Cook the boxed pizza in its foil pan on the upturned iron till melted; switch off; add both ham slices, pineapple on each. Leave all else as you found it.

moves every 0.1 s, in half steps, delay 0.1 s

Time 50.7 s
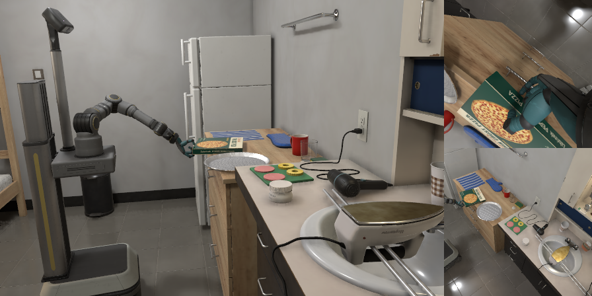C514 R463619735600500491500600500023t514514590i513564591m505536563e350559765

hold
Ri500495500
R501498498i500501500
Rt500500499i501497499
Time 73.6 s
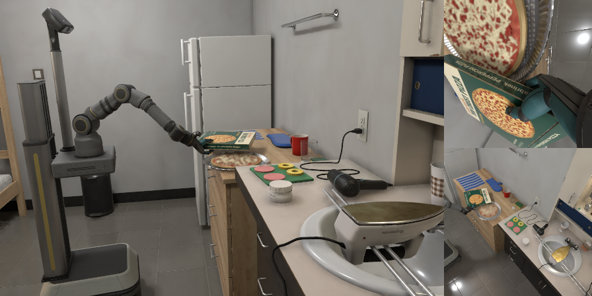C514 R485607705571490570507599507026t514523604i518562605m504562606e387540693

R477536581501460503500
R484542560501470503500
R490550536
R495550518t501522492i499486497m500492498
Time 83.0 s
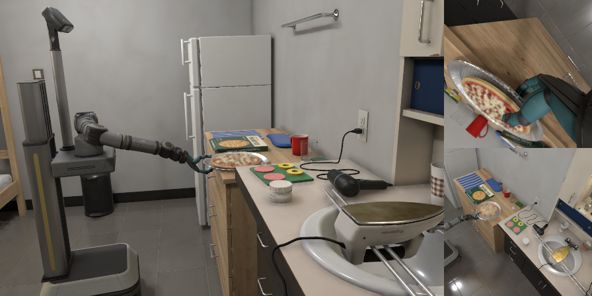C514 R484621671598483511517599502045t513510605i518568605m503569605e363578646

Rt500506500i500495500m500495500
Ri500495500m500495500
Rt500505500i500495500m500495500
Rt500504500i500495500m500495500
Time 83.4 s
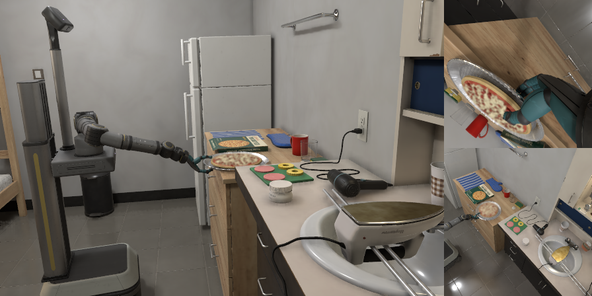C514 R484621671598483511517599501037t513515605i518564606m503565605e363579646

Rt500504500i500494500m500495500
Rt500504500i500494500m500494500
Rt499504500i500494500m500494500
Rt499504500i500494500m500494500
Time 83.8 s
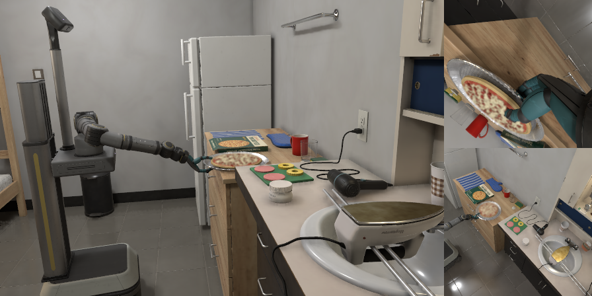C514 R484621671598483511517599502026t513519605i518558606m503559606e363579646

Rt500505500i500494500m500494500
Rt500505500i500494500m500494500
Rt500505500i500499500m500499500
Rt500502499i500497499m500498499
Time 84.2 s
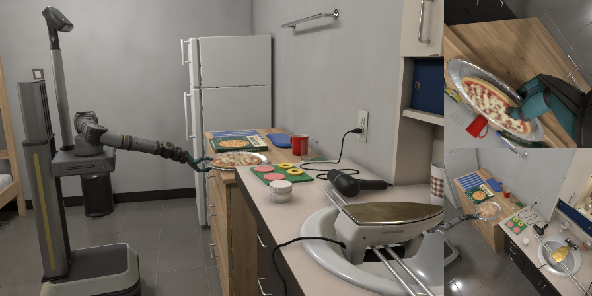C514 R484621671598483511517599502016t513524605i518552606m503553606e363579646

Rt501506498i500494498m500497498
Rt501510497i499490497m500494498
Rt501513496i499489496m500494497
hold
Rt501513496m501495498
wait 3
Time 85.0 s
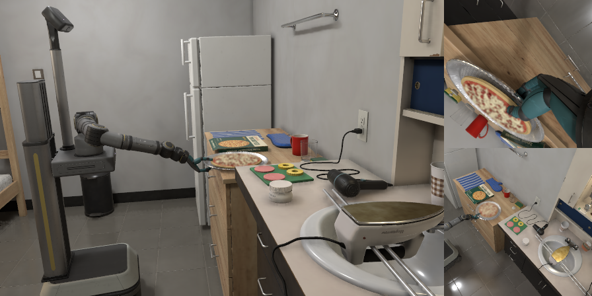C514 R484621671598483511517599502012t513526604i518550605m504551605e363579646

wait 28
Rm500496499
hold
hold
hold
hold
hold
Ri500491497
hold
hold
R498490499501500498500
R492478498500500496500
R488464496501500494500
R484454496500500491500
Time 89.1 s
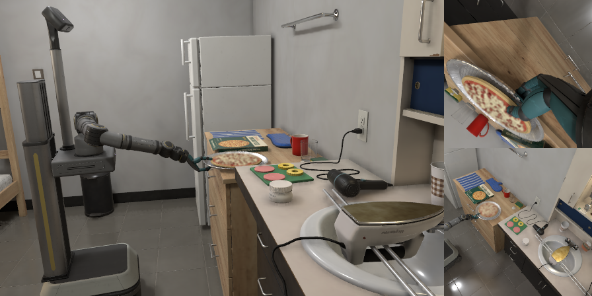C514 R484620671598482511518598502012t513526604i518550605m504551605e363578646

R484450496501500489500
R484450496501500489500
R488458496m500495498
R492472498502500492500
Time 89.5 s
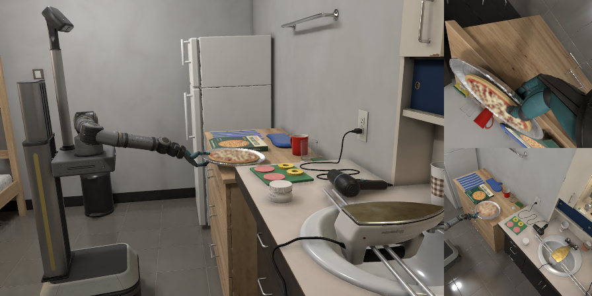C514 R481613670597478511522598502013t513526604i519551605m504552606e359577644

hold
hold
hold
hold
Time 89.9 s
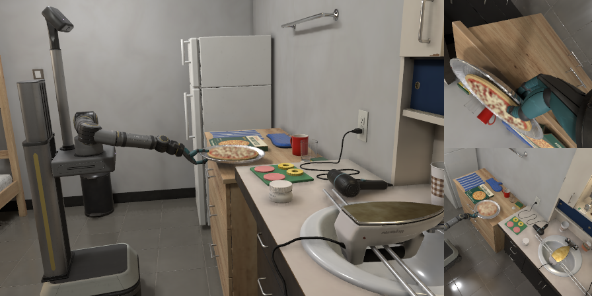C514 R481610670597476510523597503013t513526604i519551605m503552605e357576643

R488478505500504496500
R474458511500510496500
R457434518501516494500
R446416526501522494500
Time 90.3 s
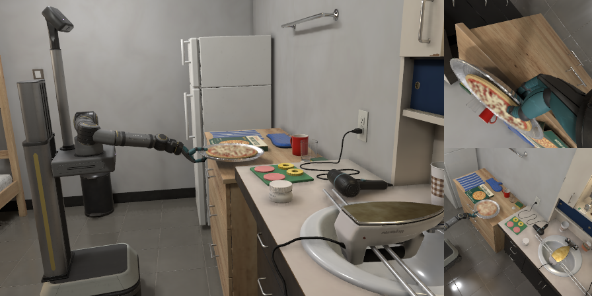C514 R479607670597476508524597502013t513526604i519551605m503552605e356576642

R439408529499528493500e472486489
R438404535499532493500e483486493
R444412538499538493500
R450420539500540496500
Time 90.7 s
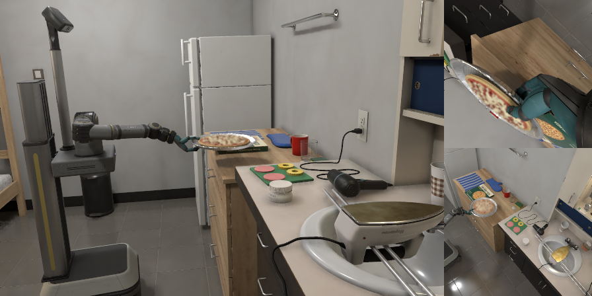C514 R470594674596474494526597499013t513526604i519551605m503552605e351573641

R458430541500542496500e545482517
R465438540501542498500e559480525
R469444540499542497500
R472446540499542497500e572462538
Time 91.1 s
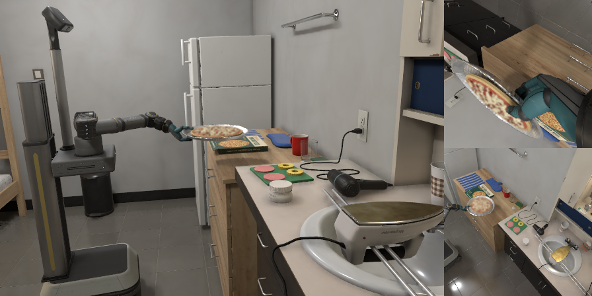C514 R463584680593474474525596493013t513526604i519551605m503552605e356570642

R475446539499542497500e572438547
R478444538500544496500e569426553
R481446535499544497500e566420562
R482446534499544497500e561420569
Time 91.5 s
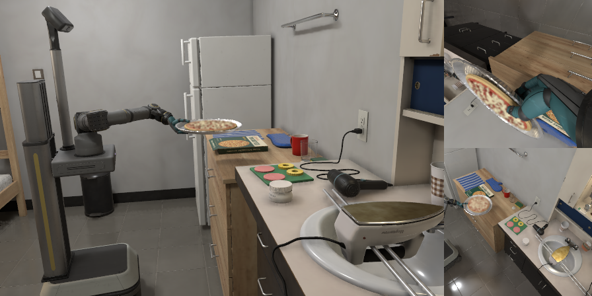C514 R459576684585474454523596488013t513526604i519551605m503552605e366563648

R485444533499542497500e554422574
R486444531499542497500e547426577
R487444529499542497500e542432579
R488446527499542497500e536436582
